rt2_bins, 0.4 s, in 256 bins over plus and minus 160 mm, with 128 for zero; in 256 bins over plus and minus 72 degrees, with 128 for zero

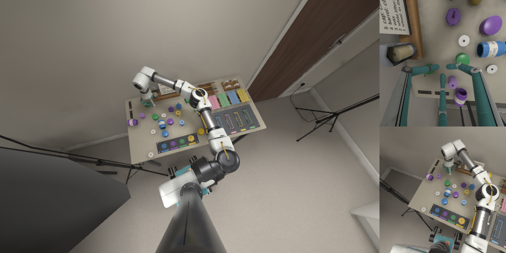R 673 29 117, 10 4 -99, -76 65 -5, 21, tips 0 -17 199, 15 9 200, -15 9 199. Camera 51 -29 1014, 32 -15 -93, -42 -91 0

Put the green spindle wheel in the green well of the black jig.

0 167 147 118 129 126 128 224 128 128 128 128 128 128 128 128 128
